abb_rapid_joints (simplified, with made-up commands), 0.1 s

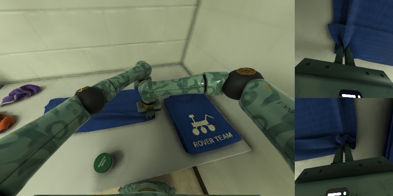R joints 95 11 -105 92 109 -88 97, 459 -8 818, 1 -1 -100, 21 -98 1, 8. L joints 81 -5 -71 37 78 -92 -99, 666 34 819, 25 5 -97, -21 98 0, 8. Torso joints 269. Base. Head 0 49. Camera 172 0 1302, 66 0 -75, 0 -100 0
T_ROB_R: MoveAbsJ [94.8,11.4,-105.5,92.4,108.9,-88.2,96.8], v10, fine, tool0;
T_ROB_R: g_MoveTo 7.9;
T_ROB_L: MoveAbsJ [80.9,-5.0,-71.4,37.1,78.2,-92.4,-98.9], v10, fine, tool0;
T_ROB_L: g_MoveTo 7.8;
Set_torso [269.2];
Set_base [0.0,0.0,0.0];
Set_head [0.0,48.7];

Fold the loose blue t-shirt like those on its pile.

T_ROB_R: MoveAbsJ [94.4,11.0,-105.5,91.8,108.7,-88.0,96.5], v30, fine, tool0;
T_ROB_R: g_MoveTo 7.4;
T_ROB_L: MoveAbsJ [80.8,-5.4,-71.5,36.0,78.1,-91.9,-99.6], v50, fine, tool0;
T_ROB_L: g_MoveTo 5.0;
Set_base [0.0,-0.2,0.0];
Set_head [-0.1,48.6];
